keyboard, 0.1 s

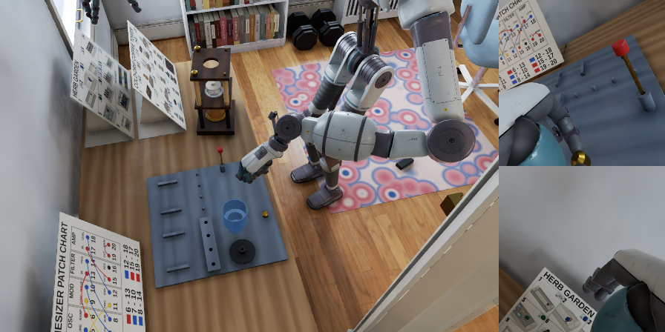R -440 700 1149, 0 100 0, -91 0 -41, 119, tips 21 -14 152, 30 130 154, 6 130 155. L 9 1101 768, -4 100 -2, 84 4 53, 5, tips 24 -40 133, 28 -73 135, 9 -56 79. Base. Camera 1162, 0 80 60, 100 1 0

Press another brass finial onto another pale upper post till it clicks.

L> a3 r20 w12 e1 x5
